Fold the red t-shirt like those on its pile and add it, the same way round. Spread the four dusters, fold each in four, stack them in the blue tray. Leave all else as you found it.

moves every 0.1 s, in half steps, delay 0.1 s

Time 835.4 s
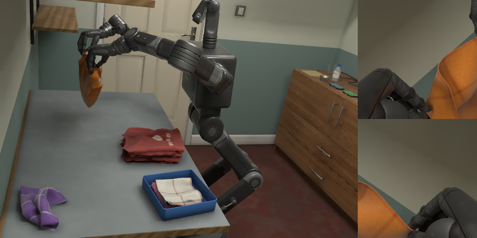C524 R408620669475587458422456455000t515542625i523551626m503549626r488547621l472549609e460622769 L428622624466594509594534498000t515459624i522448626m504449626r487452622l473450609e517581557

Lt500517500i499483500m501483500r500482501l499482500
Lt501520501i499483499m500485500r501489499l500487500
Lt500511501i500491500r501492499l501493499
Li500498500m500497500l501495500
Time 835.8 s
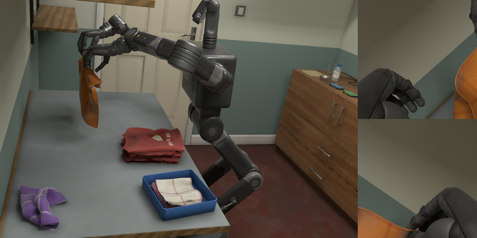C524 R408620669475587458422456455000t515542625i523551626m503549626r488547621l472549609e460622769 L428622624466594509594534498029t515475624i521431625m504432625r488434622l471433610e517581557

hold
Lt500499500
hold
hold
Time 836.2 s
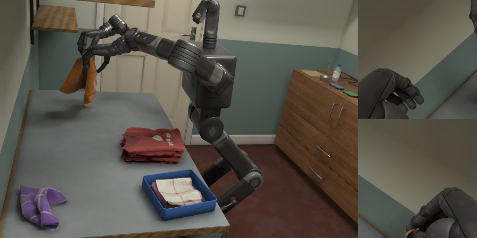C524 R408620669475587458422456455000t515542625i523551626m503549626r488547621l472549609e460622769 L428622624466594509594534498031t515476624i521431626m504430625r488430622l472429610e517581557

hold
hold
hold
R500486507499498506500e505490508 L507500492506498497500t500503500i500497500m500497500r500496500l500496500
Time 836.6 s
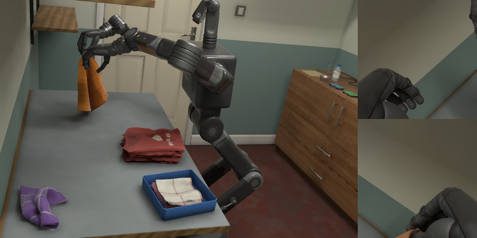C524 R408620669475587458422456455000t515542625i523551626m503549626r488547621l472549609e460622769 L428622624466594509594534498030t515476624i521431626m504430625r488430622l472429610e517581557

R497472512500496512500 L509504485514498492500t500507500i500493500m500493500r500493500l500492500
R498464515501494517500 L511506481521496489500
R498466515500494519500 L508508482523496488500
R499470513499494518500 L506512485525496489500
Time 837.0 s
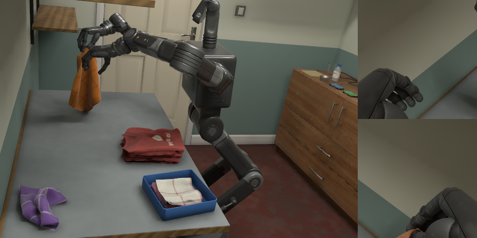C524 R407615671469585458428450453000t515542625i523551626m503549626r488547621l472549609e462620772 L429623622472594518596528503043t515482624i521425626m504424625r488424622l472421610e520584554

R500476512498494515500 L502516492527496493500
R499480509497494512500 L503520495531496495500
R500482507498494511500 L502524497534496497500
R500482507499494509500 L502530497534494497500
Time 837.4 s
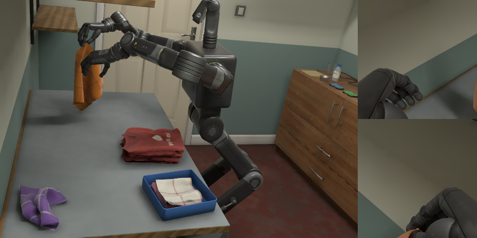C524 R406611673462581455435442450000t514542625i523551626m503549626r488547621l472549609e464620775 L430627621476590536597522511044t515482624i521424626m504423625r488423622l472421610e523591550

R500482507498496508500 L499536497534494497500e509536485
R500484507497496510500 L497542501536496498500e508536486
R500488507497494510500 L497546505537496496500e505540487
R501488505497494510500 L496548507534496497500
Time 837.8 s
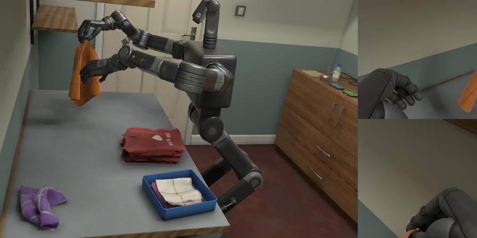C524 R405608675458578453441438449000t514542625i523551626m503549626r488547621l472549609e465620776 L429635621476579557597516519044t515483624i521424626m504423625r488423622l472421610e524599546

R501488505497494510500 L492552509534494497500
R502490504497494510500 L491554511533494499500
R502492504497494510500 L490554513532496498500
R503494502498496508500 L490552517529496498500
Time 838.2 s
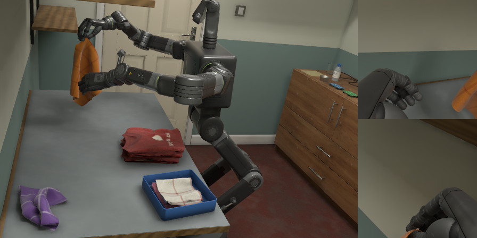C524 R405606675456574450446433448000t514542625i523551626m503549626r488547621l472549609e466621778 L427644624476566571596509525044t515483624i521424626m504423625r488423622l472421610e523607545

R503496502499496506500 L489552519527496497500
R502498501499496506500 L489548519524496498500
R501498503499496506500 L490540517522498499500
L496524511
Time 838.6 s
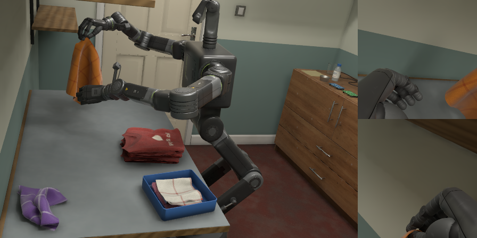C524 R405605676454571447452430447000t514542625i523551626m503549626r488547621l472549609e467622779 L425655628475550583596501528044t515483624i521424626m504423625r488423622l472421610e520623546

L500508504504498500500
hold
hold
hold
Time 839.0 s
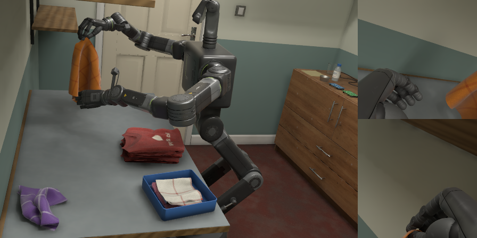C524 R405605676453571447453429447000t514542625i523551626m503549626r488547621l472549609e467622779 L424657629474547585596500529044t515483624i521424626m504423625r488423622l472421610e520625547

hold
hold
hold
L502496501
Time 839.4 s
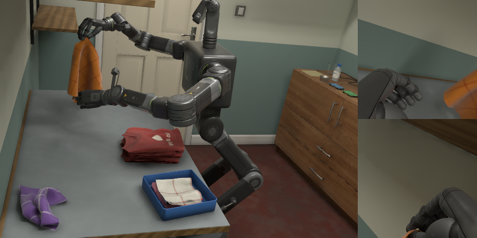C524 R405605676453571447453429447000t514542625i523551626m503549626r488547621l472549609e467622779 L424657629474547585596500529044t515483624i521424626m504423625r488423622l472421610e520625547

hold
hold
hold
hold
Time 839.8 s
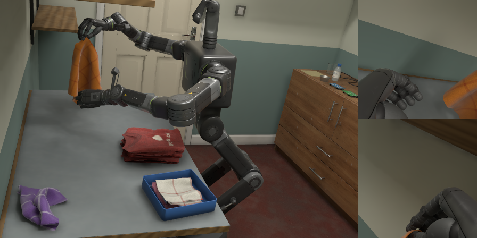C524 R405605676453571447453429447000t514542625i523551626m503549626r488547621l472549609e467622779 L424657629474547585596500529044t515483624i521424626m504423625r488423622l472421610e520625547

L500498500
hold
L502498501
hold
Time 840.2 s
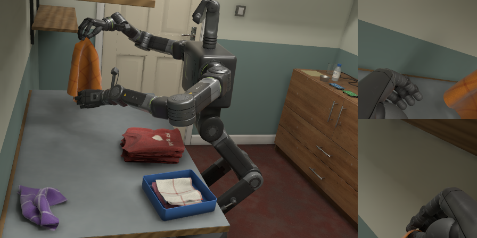C524 R405605676453571447453429447000t514542625i523551626m503549626r488547621l472549609e467622779 L424657629474547585596500529044t515483624i521424626m504423625r488423622l472421610e520625547

hold
hold
hold
hold
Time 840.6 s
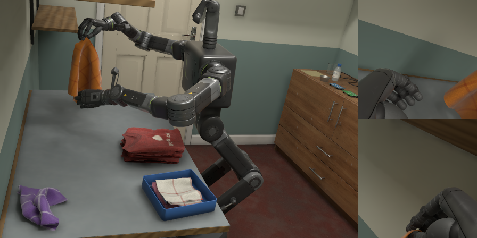C524 R405605676453571447453429447000t514542625i523551626m503549626r488547621l472549609e467622779 L424657629474547585596500529044t515483624i521424626m504423625r488423622l472421610e520625547

hold
hold
hold
hold
hold
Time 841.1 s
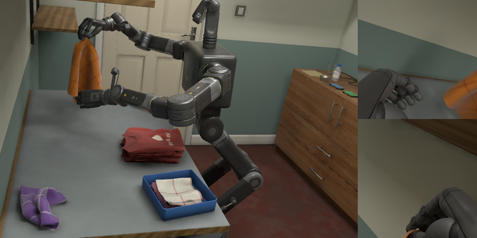C524 R405605676453571447453429447000t514542625i523551626m503549626r488547621l472549609e467622779 L424657629474547585596500529044t515483624i521424626m504423625r488423622l472421610e520625547

hold
hold
hold
hold
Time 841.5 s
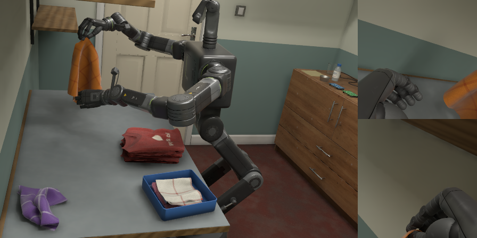C524 R405605676453571447453429447000t514542625i523551626m503549626r488547621l472549609e467622779 L424657629474547585596500529044t515483624i521424626m504423625r488423622l472421610e520625547

R503498499500502500500
R504496498500508500500
R504496498501514498500
R504496498501520498500
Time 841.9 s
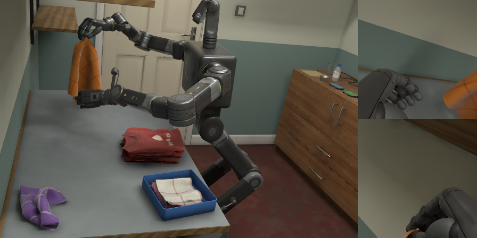C524 R405605676451571449450430449000t514542625i523551626m503549626r488547621l472549609e467622778 L424657629474547585596500529044t515483624i521424626m504423625r488423622l472421610e520625547

R505496496501524498500
R505496496501526498500
R505494496501528498500
R505494496501530498500
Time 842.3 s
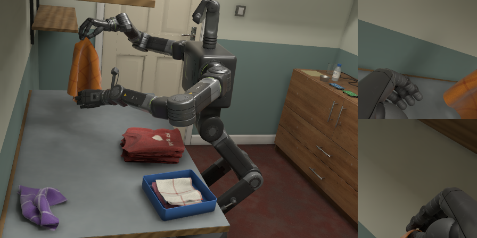C524 R405605675444572459441431459000t515542625i523551626m503549626r488547621l472549609e463623774 L424657629474547585596500529044t515483624i521424626m504423625r488423622l472421610e520625547

R505494496501530498500e478486466
R504494498502532497500
R502494497504534498500
R503496495504534498500
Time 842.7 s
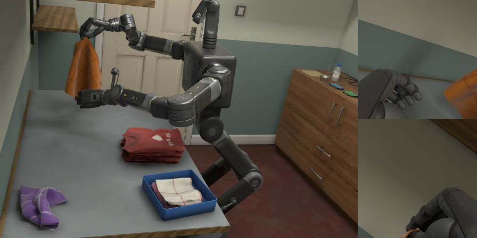C524 R405604675438574473432432473000t515542625i523551626m503549625r488547621l472549609e459620766 L424657629474547585596500529044t515483624i521424626m504423625r488423622l472421610e520625547

R503496495502536497500
R503494495502536497500
R503494495502538497500
R503496495502538497500
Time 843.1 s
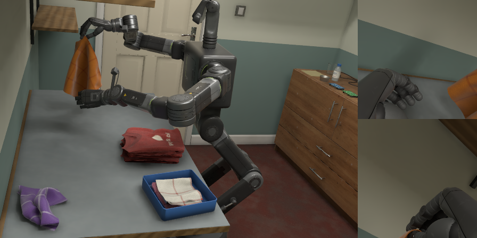C524 R405604675435575490425434490000t515542625i523551626m503548625r488547621l472549609e453616754 L424657629474547585596500529044t515483624i521424626m504423625r488423622l472421610e520625547

R502496497502538497500
R502496497501538498500
R502496497501538498500m501493497e490472438
R503496495501536498500e496454449
